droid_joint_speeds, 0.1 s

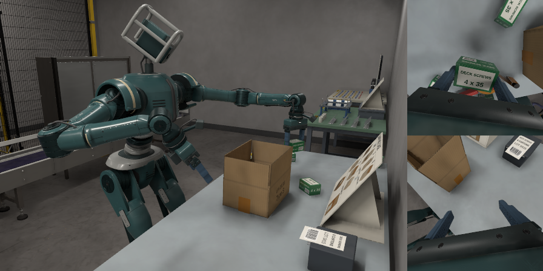R joints 48 73 -41 113 -85 69 -22, 459 -276 227, 33 47 -82, 82 -57 0, 104. L joints 77 48 -71 63 -102 94 -16, 564 402 163, 0 0 -100, -48 -88 -1, 79. Torso joints 380. Base. Camera 922 -1016 577, -50 82 -26, 85 52 0

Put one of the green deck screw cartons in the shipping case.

[0.00, 0.00, 0.00, 0.00, 0.00, 0.00, -0.01, 0.05, 0.33, -0.06, 0.07, 0.38, 0.15, 0.45, -0.43, 0.37, 0.000, 0.000, 0.000, 0.00]
